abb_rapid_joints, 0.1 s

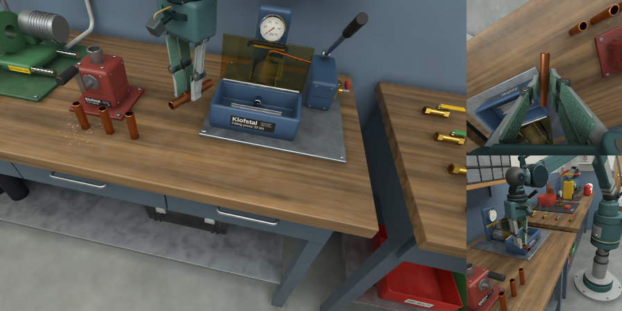R joints -22 47 109 0 90 94, 1006 386 136, 0 0 -100, 95 31 0, 25. Torso joints 168. Camera 471 652 528, 54 -43 -72, -55 -83 7
MoveAbsJ [-21.7,47.0,109.3,-0.3,90.1,93.5], vmax, fine, tool0;
g_MoveTo 25.4;
Set_torso [167.7];

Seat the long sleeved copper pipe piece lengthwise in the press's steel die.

MoveAbsJ [-21.0,45.3,108.6,0.0,90.0,102.3], vmax, fine, tool0;
g_MoveTo 0.0;
